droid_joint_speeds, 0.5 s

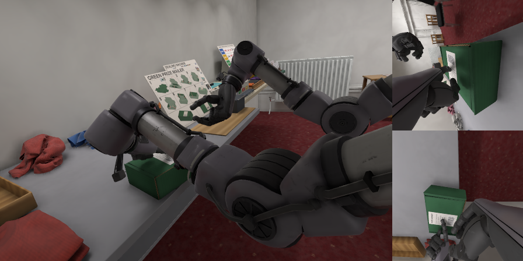R joints 41 -4 86 43 -104 145, 652 -69 948, 43 89 -11, -25 0 -97, 18, tips 11 18 124, 21 52 125, 5 49 125, -12 43 56, -28 40 50. L joints 46 -5 64 39 -70 -126, 754 106 870, 83 -11 -54, 23 96 17, 0, tips 31 -82 89, 30 -143 96, 5 -40 64, -11 -38 59, -27 -36 54. Torso joints 366. Base. Camera 219 413 1150, 63 -69 -36, -76 -64 -11

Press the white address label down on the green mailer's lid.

[0.01, 0.00, -0.01, 0.00, 0.00, 0.00, 0.82, 0.000, 0.000, 0.000, 0.000, 0.000, 0.000, 0.000, 0.000, 0.000, 0.000, 0.000, 0.000, 0.000, 0.000, 0.000, -0.13, -0.02, 0.36, -0.07, -0.18, 0.13, 1.00, 0.000, 0.000, 0.000, -0.001, 0.000, 0.000, 0.000, 0.000, 0.000, 0.000, 0.000, 0.000, 0.000, 0.000, 0.000, 0.000, 0.000, 0.000, 0.000]
